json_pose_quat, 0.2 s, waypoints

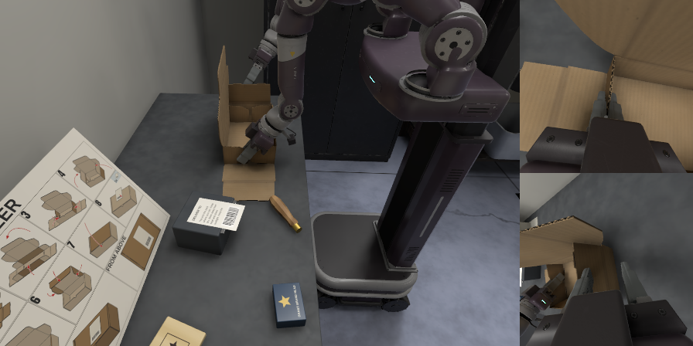R 496 -180 130, 51 39 -77, 5 -90 -43, 50. L 493 107 28, 60 3 -80, 6 -100 1, 7. Base. Camera 406 834 604, 4 -75 -66, -100 -5 0
{"right": {"position": [0.496, -0.180, 0.130], "rotation": [0.218, -0.939, 0.036, -0.262], "gripper": 0.050}, "left": {"position": [0.493, 0.107, 0.028], "rotation": [0.005, -0.948, -0.028, -0.316], "gripper": 0.007}, "base": [0.000, 0.000, 0.000]}

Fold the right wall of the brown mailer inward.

{"right": {"position": [0.493, -0.153, 0.122], "rotation": [0.227, -0.937, 0.039, -0.262], "gripper": 0.069}, "left": {"position": [0.491, 0.107, 0.022], "rotation": [0.009, -0.949, -0.027, -0.314], "gripper": 0.000}}
